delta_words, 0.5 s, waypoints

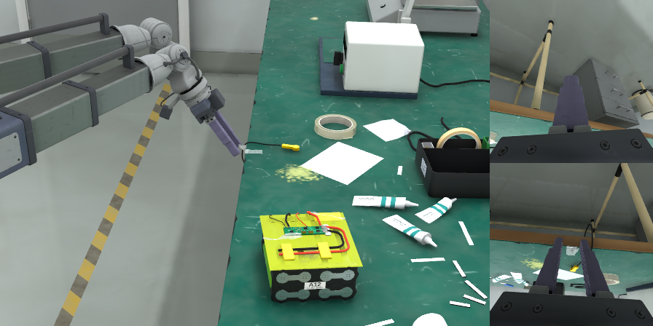R -11 763 1417, 56 83 -5, 8 0 100, 27. L -118 782 1657, 34 91 25, -58 0 81, 0. Camera 1525, 1 49 87, 100 -1 0

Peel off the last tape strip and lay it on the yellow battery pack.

R right 11 down 4 away 1 tipaway 1 tipleft 1 open 2 L right 0 tipaway 0 open 1
